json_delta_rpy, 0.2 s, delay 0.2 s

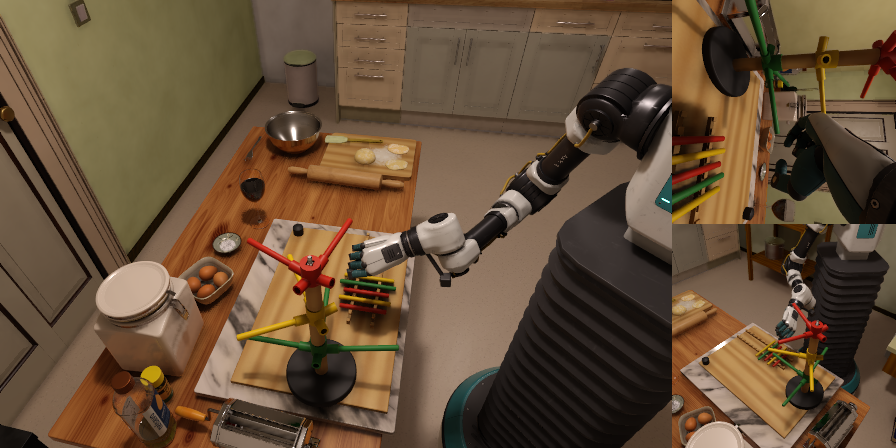R 387 -435 933, 18 -73 -66, 98 10 16, 10, tips 18 29 107, 18 66 108, 7 43 74, -10 40 66, -21 39 60. Base. Camera 802 108 1712, -40 -61 -69, -82 58 -3

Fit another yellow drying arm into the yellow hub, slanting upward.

{"arm": {"position": {"x": -11.8, "y": -8.3, "z": -22.6}, "rotation": {"roll": 7.8, "pitch": 5.9, "yaw": 3.1}}}
